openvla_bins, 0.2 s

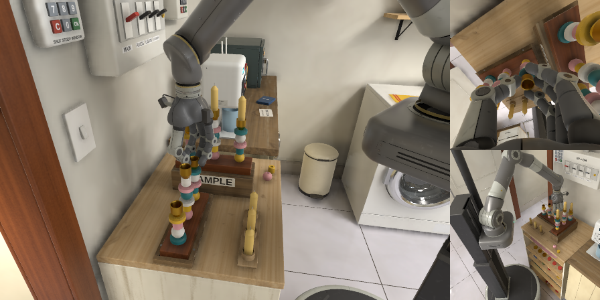R -92 20 763, -2 87 48, 62 -37 70, 22, tips 0 -18 175, 30 9 175, 0 27 180, -30 9 175. Base. Camera 564, 2 -87 -48

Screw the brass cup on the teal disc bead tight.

128 128 128 128 128 128 38 128 122 130 128 128 128 128 139 130 128 129 127 128 128 128
